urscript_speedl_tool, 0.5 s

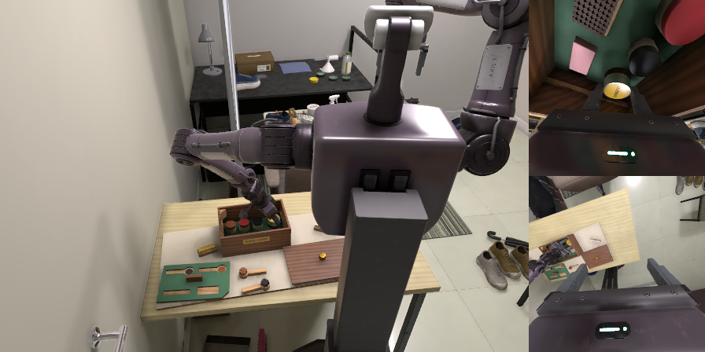R 405 421 1096, 0 100 0, 100 0 -10, 110. L 1 1009 1071, 35 91 23, -56 1 83, 49. Base. Camera 1878, -2 60 80, 100 3 0

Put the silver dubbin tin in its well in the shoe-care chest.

speedl(in_tool([0.000, 0.000, 0.000, 0.00, 0.00, 0.00]), a=5) # right
rq_move(0) # right
speedl(in_tool([0.008, 0.002, 0.016, -0.02, 0.00, 0.01]), a=5) # left
rq_move(162) # left
set_base([0.000, 0.000, 0.000])
